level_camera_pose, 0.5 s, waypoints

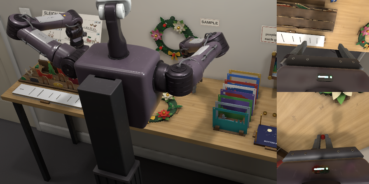R 157 1223 1591, 0 100 0, -58 0 81, 15. L -411 1033 1633, 0 100 0, 92 0 -40, 110. Base. Camera 1242, -7 60 80, 99 11 0
R539806648500600500442500581015 L397758658500600500592500460110 B500500500

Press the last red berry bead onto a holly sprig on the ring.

R531795639500600500470500595000
